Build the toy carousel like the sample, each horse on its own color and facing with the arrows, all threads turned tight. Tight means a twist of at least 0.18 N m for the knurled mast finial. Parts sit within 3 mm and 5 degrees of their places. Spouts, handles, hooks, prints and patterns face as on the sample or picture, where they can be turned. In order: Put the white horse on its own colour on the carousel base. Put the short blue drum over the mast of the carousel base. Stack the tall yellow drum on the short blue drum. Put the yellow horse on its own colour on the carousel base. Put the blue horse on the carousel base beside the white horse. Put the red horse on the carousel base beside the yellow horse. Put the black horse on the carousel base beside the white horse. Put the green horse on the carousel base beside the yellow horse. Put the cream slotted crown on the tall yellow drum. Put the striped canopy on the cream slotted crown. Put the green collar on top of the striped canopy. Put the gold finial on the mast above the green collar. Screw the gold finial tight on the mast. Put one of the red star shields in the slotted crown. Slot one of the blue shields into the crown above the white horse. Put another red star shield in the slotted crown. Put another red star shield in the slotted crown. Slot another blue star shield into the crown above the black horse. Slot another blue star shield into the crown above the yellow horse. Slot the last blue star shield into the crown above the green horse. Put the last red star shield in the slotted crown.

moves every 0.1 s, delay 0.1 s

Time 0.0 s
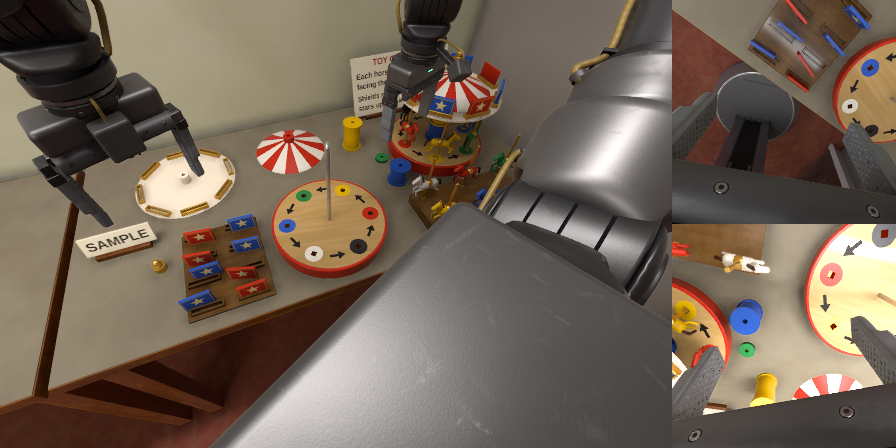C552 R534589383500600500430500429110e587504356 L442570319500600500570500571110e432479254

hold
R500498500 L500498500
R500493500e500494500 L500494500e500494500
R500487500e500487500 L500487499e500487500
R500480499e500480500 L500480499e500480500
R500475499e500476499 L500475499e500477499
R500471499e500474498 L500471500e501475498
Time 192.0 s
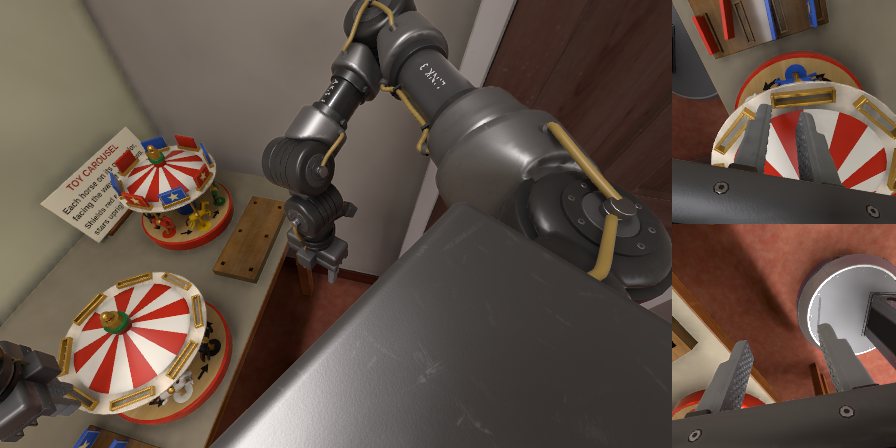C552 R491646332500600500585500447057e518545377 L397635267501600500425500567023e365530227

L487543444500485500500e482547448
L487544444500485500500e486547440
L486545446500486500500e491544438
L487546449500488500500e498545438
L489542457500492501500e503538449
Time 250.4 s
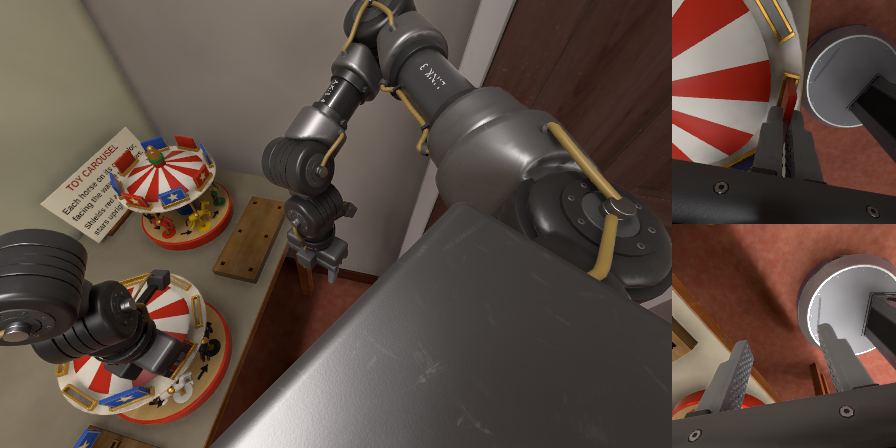C552 R491646332500600500585500447057e518545377 L431637286501600506592501461005e381545257

L500503499
hold
L500502500
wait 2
L500502499
L501502498
L502502498
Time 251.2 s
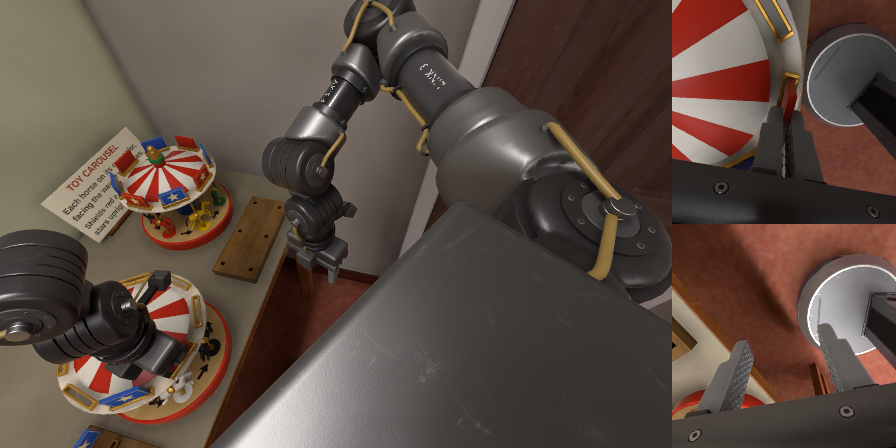C552 R491646332500600500585500447057e518545377 L431638286501600506592502460005e381545257

hold
L502501496
L502502495
L503502495499500499500
hold
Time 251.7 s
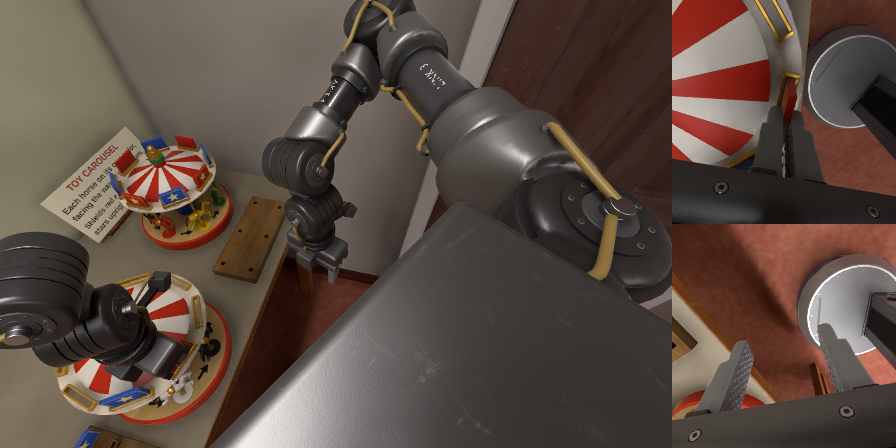C552 R491646332500600500585500447057e518545376 L431638286500600507592503460005e381545256

L503502496
L502501497
L501501498
L500502499499501499500
L500502500
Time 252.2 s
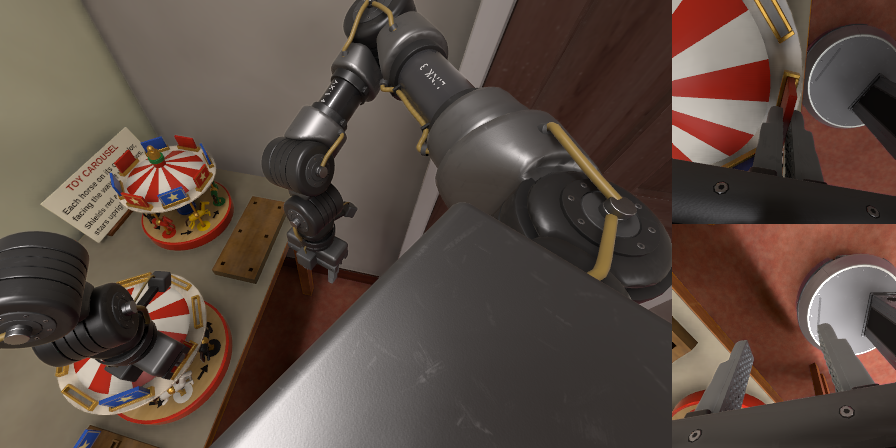C552 R491646332500600500585500447057e518545377 L431638286500600506592502460005e381545257

hold
hold
L500496500e500492500
L500491500e501486500
L500491500e501487500
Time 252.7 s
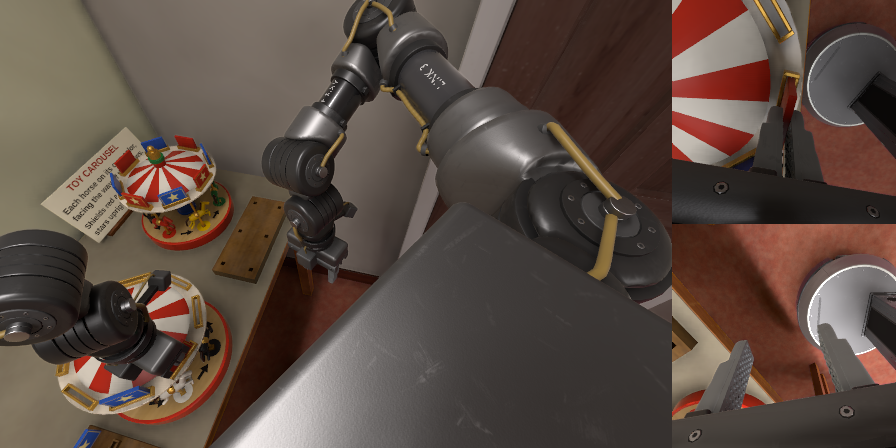C552 R491646332500600500585500447057e518545377 L431637286501600506591501459005e381545257

hold
L500499499
hold
hold
hold
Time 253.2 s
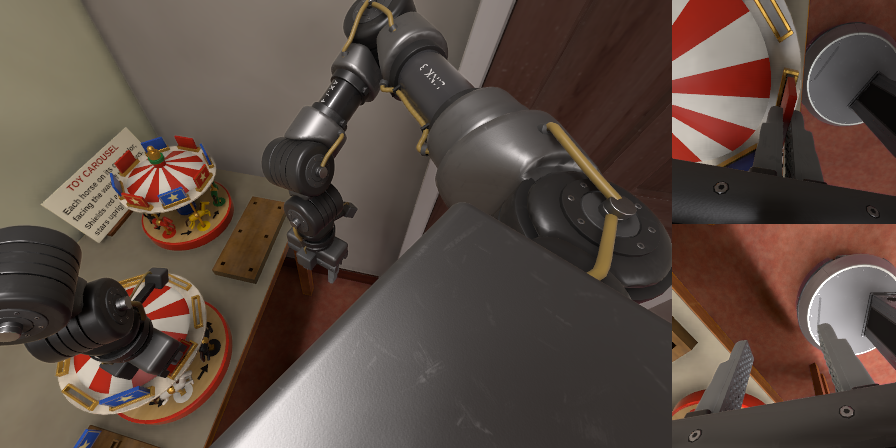C552 R491646332500600500585500447057e518545377 L431635286501600506591501459005e381542257

hold
L500500502500500499500
L499502503500500498500
L499504502
L499505499
L499507499499500501500
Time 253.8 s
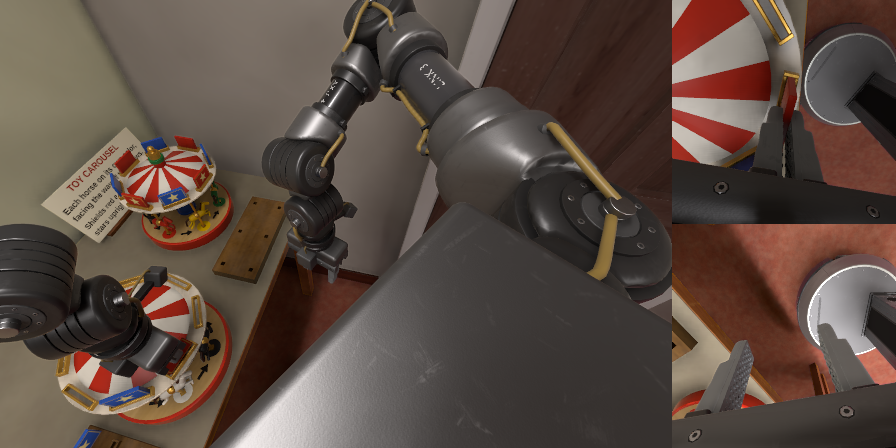C552 R491646332500600500585500447057e518545377 L430636287503600505591499459005e380542256

L499506500497500502500
L500500500500500500500
L499501499
hold
hold
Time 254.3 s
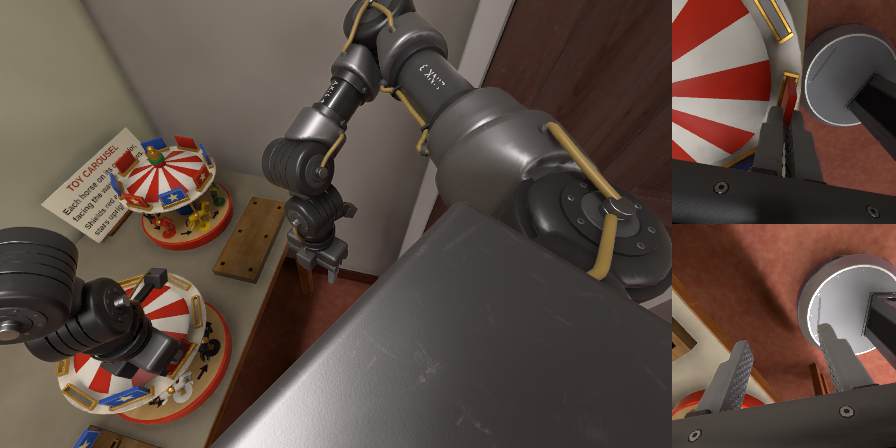C552 R491646332500600500585500447057e518545377 L430636286503600506591500459005e380543255

hold
hold
hold
L499501500
hold
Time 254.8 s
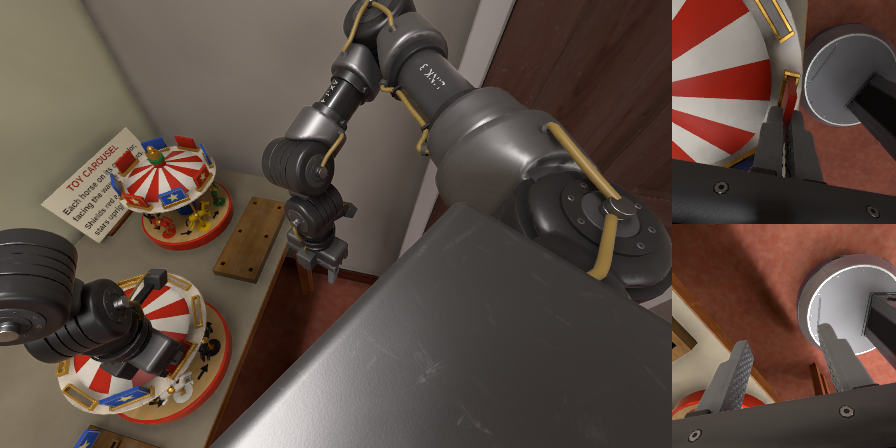C552 R491646332500600500585500447057e518545377 L430637286503600505591500459005e380543255

L499502500
hold
L499502500
hold
hold
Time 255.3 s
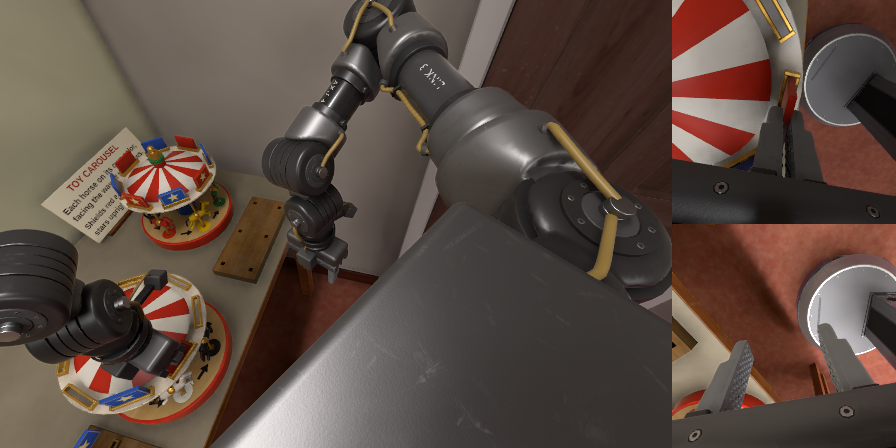C552 R491646332500600500585500447057e518545377 L430637286503600505591499459005e380544255

L499501500
hold
L499502500
hold
hold
hold
L499501500
L499502500
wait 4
L500502500501500500500
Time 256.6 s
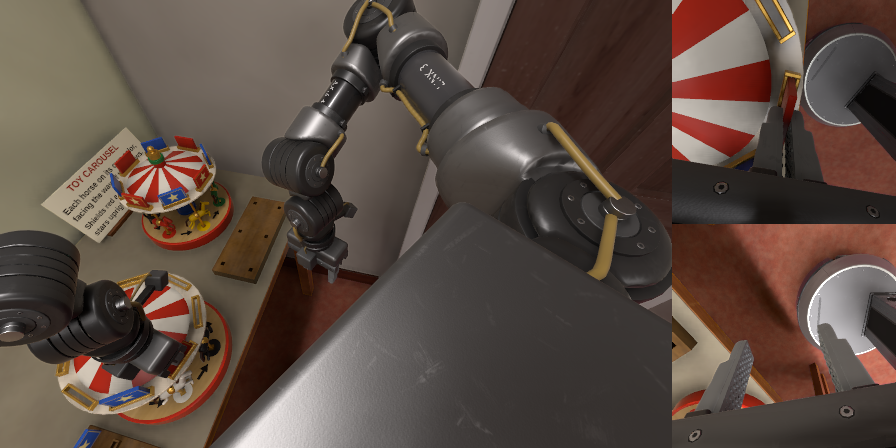C552 R491646332500600500585500447057e518545377 L430638286503600505591499459005e380544256

hold
L500501500
hold
L500502500
L500502500500499500500
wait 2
L498502500
L499501501
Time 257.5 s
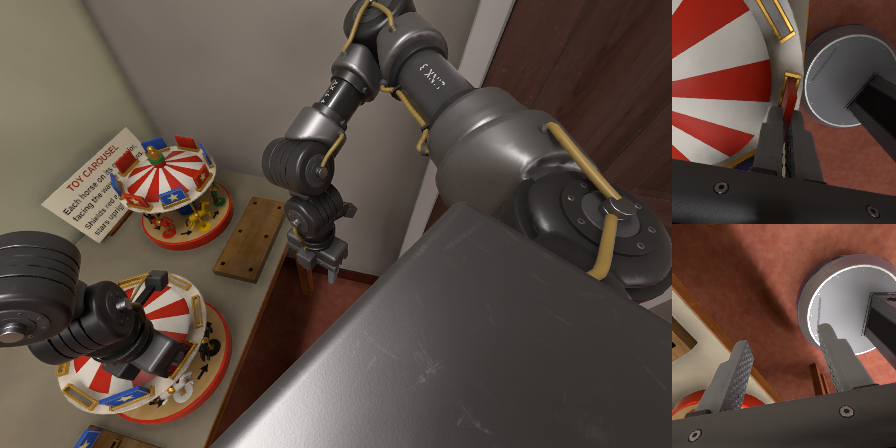C552 R491646332500600500585500447057e518545377 L430638286503600506592500460005e380544256

hold
L499502502
L500502502
hold
L501502501501500500500
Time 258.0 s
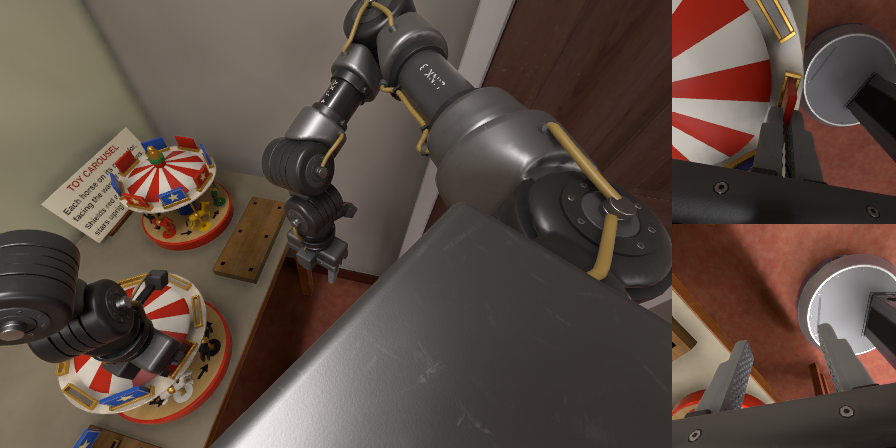C552 R491646333500600500585500447057e518545377 L430638286503600505592499460005e380545256

hold
L501501500
hold
L501502499
L500502498
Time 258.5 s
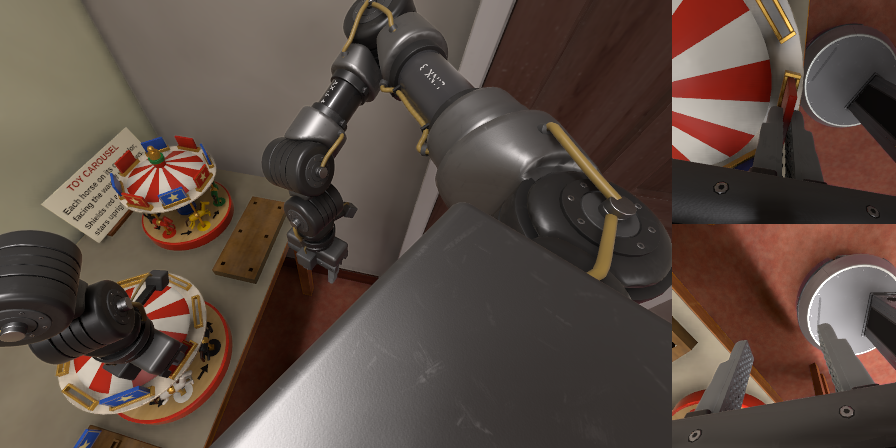C552 R491646332500600500585500447057e518545377 L430638286503600506592500460005e380544256

hold
hold
L498502498
hold
L497501499
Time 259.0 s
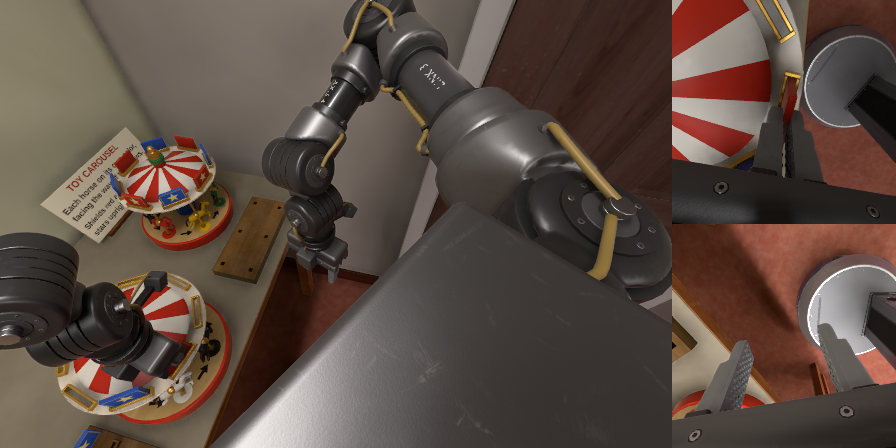C552 R491646332500600500585500447057e518545377 L430638286503600506592500460005e379545255

L497502499
hold
L496502500
L496502501
L497502502
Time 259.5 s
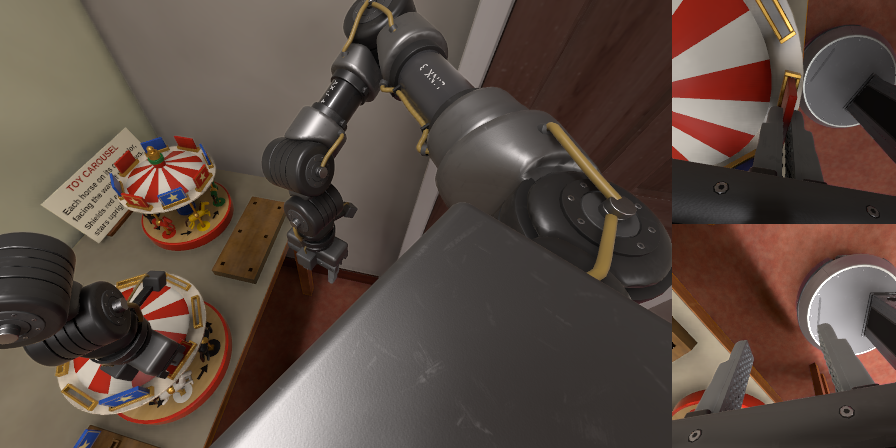C552 R491646332500600500585500447057e517545377 L430638286504600506592499460005e378545255

hold
L498502502
L499502501501501501500
L500502501
L501502500501502501500
